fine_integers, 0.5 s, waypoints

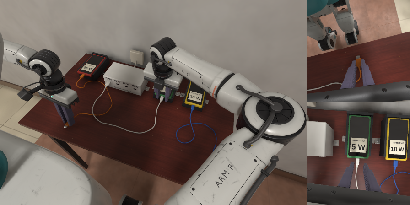R 539 -142 75, 18 -1 -98, -7 -100 0, 30. L 315 174 36, -17 1 -99, 8 100 -1, 16. Base. Camera 111 -233 605, 58 17 -80, 34 -94 4
53904,-14189,7517,31202,-1110,2868,2985,31513,17433,3603,-1246,-29681,-30,1585,0,0,0

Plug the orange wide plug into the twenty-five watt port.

50378,-19065,9261,29861,-7952,2665,2985,33891,15307,7580,-9058,-28359,-692,0,12,0,3
